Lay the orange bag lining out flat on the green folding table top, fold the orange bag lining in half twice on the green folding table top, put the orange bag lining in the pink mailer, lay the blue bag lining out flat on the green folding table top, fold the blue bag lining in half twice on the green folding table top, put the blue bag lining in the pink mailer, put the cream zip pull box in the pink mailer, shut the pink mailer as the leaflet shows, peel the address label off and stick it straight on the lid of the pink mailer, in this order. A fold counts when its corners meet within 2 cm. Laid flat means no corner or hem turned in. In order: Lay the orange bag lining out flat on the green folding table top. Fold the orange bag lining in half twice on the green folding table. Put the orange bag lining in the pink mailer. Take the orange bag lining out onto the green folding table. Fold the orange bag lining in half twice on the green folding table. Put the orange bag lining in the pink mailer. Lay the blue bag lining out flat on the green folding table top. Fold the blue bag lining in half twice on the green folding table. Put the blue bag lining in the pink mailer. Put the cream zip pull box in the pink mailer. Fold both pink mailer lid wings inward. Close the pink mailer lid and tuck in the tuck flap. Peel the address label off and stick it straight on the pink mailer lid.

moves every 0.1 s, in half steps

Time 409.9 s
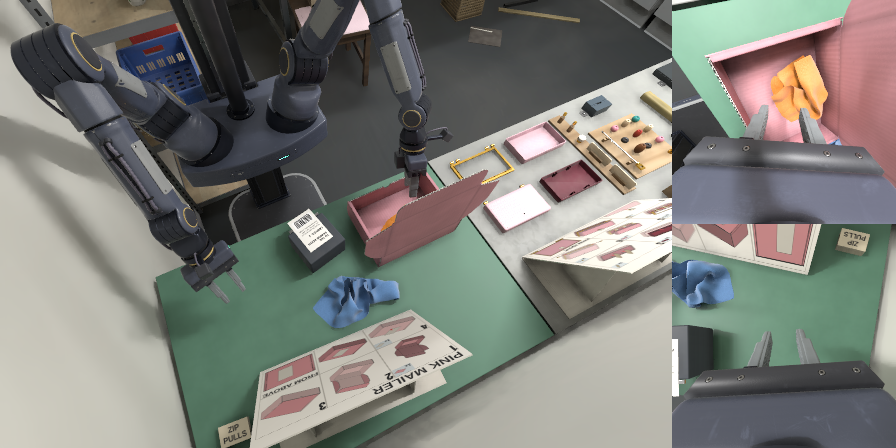C563 R435702304533587462424500435034e389590368 L548708381507594466518465408044e512589434

L498502498495422532500
L500504500495422532500
L500506500495422532500
L498508500495422532500
L498510500496422530500
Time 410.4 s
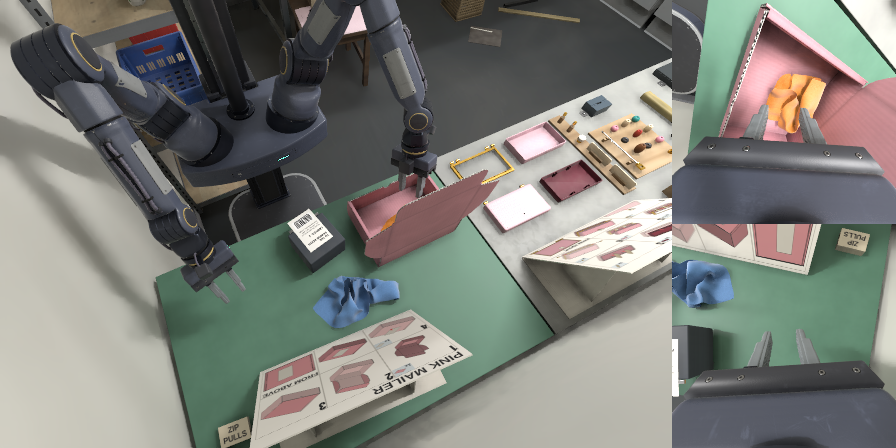C563 R435702304533587462424500435034e389590368 L548710380504594466581477446044e510590428

L500512498495422532500
L500516498495422532500
L498518498496422530500
L496522497497422532500
L496524497497424532500
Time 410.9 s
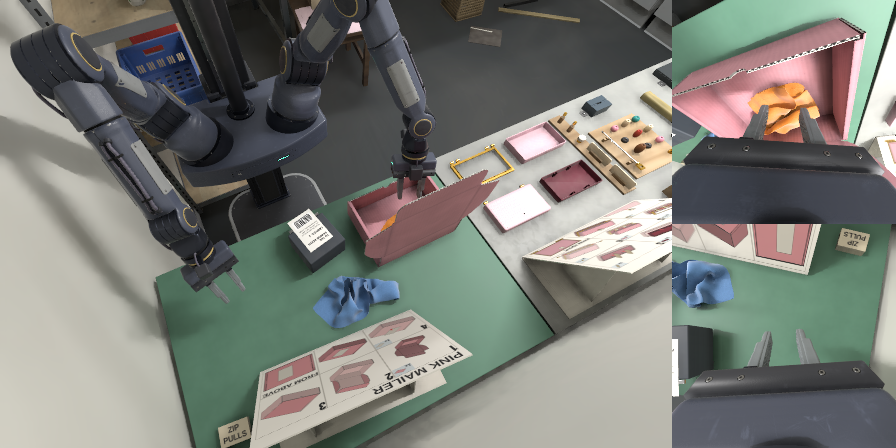C563 R435702304533587462424500435034e389590368 L548715379501594465599503513044e509593421

L500524498497424530500
L498522500498432528500
L498518500498442524500
L500510502498466514500e497510481
L498502500499488504500e496504489
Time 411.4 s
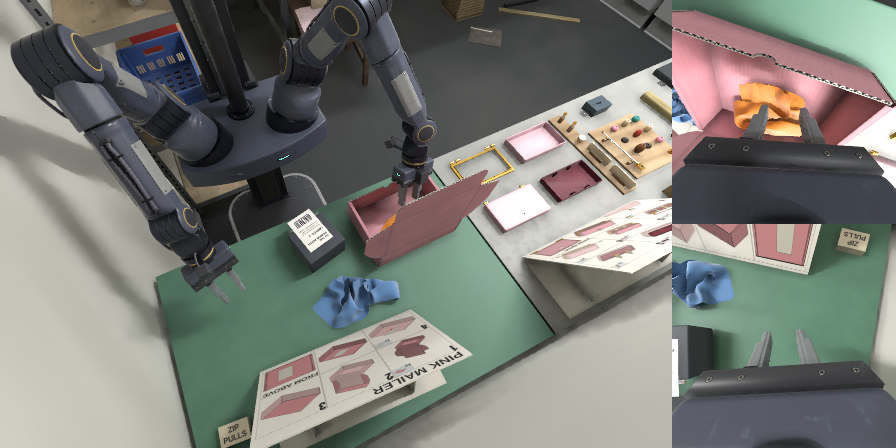C563 R435702304533587462424500435034e389590368 L548720379500593464580522556044e509597414

L498498502
hold
hold
hold
L498512498
L499526494
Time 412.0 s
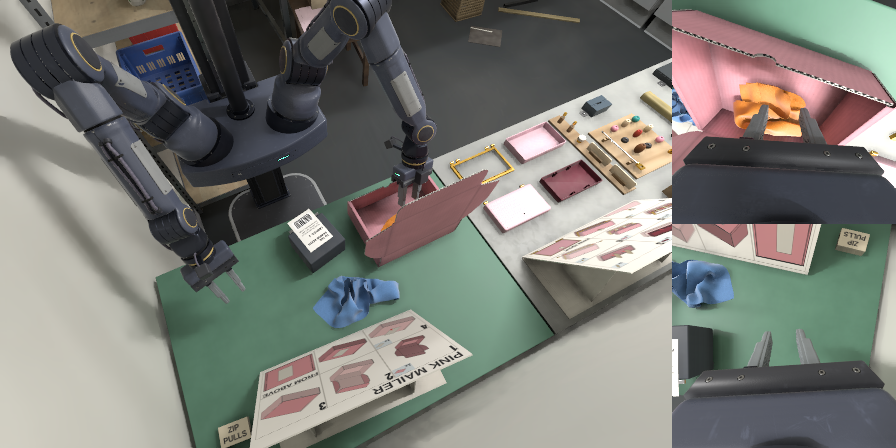C563 R435702305533587462424500435034e389590368 L548720378500593464580521556044e510598414

L498534490
L500532490
L497532491
L499530494
L497520495
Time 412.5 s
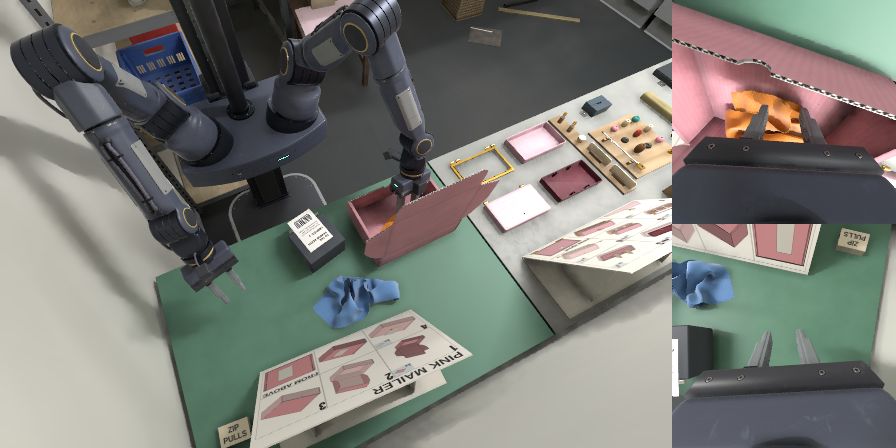C563 R435702304533587462424500435034e389590368 L547729376500594465580521556044e515604410

hold
hold
L500498502498500500460
L500498502500500500460
L500498502500500500460
